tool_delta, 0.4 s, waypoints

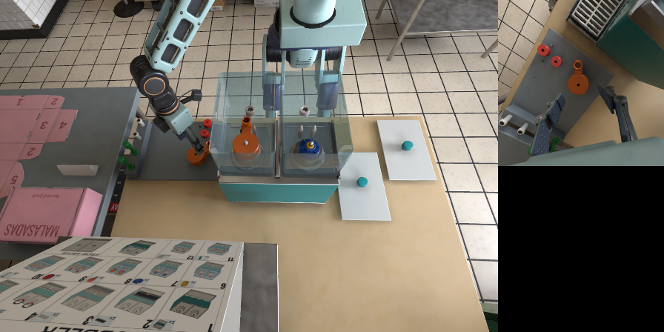R -241 651 387, 1 100 0, 75 -1 -66, 78. Base. Camera 780, -7 91 41, 100 7 0

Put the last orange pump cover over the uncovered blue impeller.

R498492531500500502500 B500500500
